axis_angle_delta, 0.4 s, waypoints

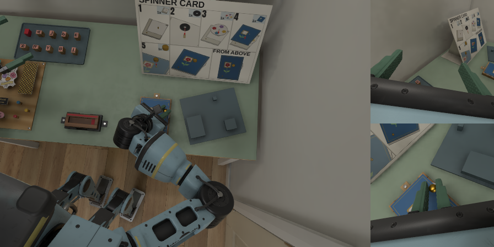R 469 -210 59, 66 -24 -71, -34 -94 1, 15. L 463 235 273, 85 -50 -18, -53 -80 -28, 110. Base. Camera 274 -364 946, 20 8 -98, 36 -93 0

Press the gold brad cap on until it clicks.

right position: -0.9 2.8 -1.0; rotation: 0.38 -0.92 0.00 0.5; gripper: 0.0
left position: 0.0 0.0 0.0
base: 0.0 0.0 0.0
